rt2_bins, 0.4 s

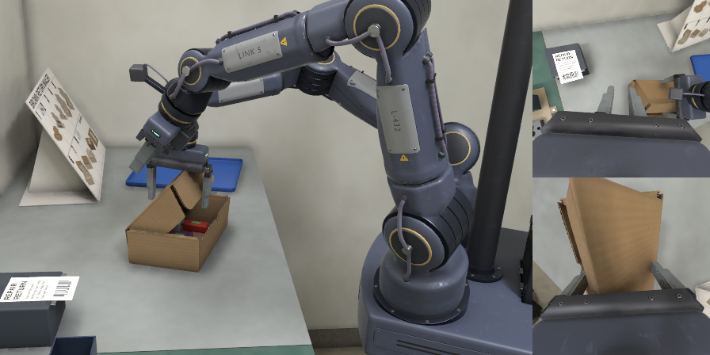R 596 13 110, 6 1 -100, 98 17 6, 108. L 561 210 262, 60 -8 -80, 6 -99 14, 26. Base. Camera 10 1098 632, 31 -88 -36, -94 -35 4

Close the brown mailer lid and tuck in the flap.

0 109 124 133 125 136 128 72 128 128 128 128 128 128 196 128 128 128
